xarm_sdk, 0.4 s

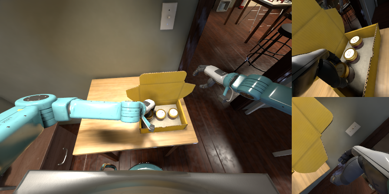R 540 -265 957, 41 20 -89, 80 40 45, 53, tips 15 13 125, 21 81 126, 4 81 125. L 400 -9 840, 1 -1 -100, -88 47 -1, 47, tips 15 -15 124, 21 -77 126, 4 -78 125. Base. Camera 135 1 1370, 58 1 -81, 1 -100 0
right.set_servo_cartesian([540.0, -264.7, 956.6, 153.0, 0.2, 116.6])
right.set_gripper_position(472)
right.move_thumb(15.2, 12.8, 124.5)
right.move_index(21.4, 81.2, 125.7)
right.move_middle(3.9, 81.2, 125.3)
left.set_servo_cartesian([399.7, -9.0, 840.3, -179.4, -0.3, -118.3])
left.set_gripper_position(419)
left.move_thumb(15.2, -15.0, 124.4)
left.move_index(20.9, -77.0, 125.5)
left.move_middle(4.1, -77.8, 125.0)
base.move(0.0, 0.0, 0.0)

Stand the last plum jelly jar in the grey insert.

right.set_servo_cartesian([539.9, -264.8, 956.6, 153.0, 0.2, 116.6])
right.set_gripper_position(476)
right.move_thumb(15.4, 12.5, 124.5)
right.move_index(21.4, 81.4, 125.7)
right.move_middle(3.9, 81.4, 125.3)
left.set_servo_cartesian([399.7, -7.5, 838.3, -179.6, 0.1, -118.3])
left.set_gripper_position(287)
left.move_thumb(16.1, -30.4, 121.7)
left.move_index(20.7, -66.5, 123.6)
left.move_middle(4.3, -73.3, 123.9)
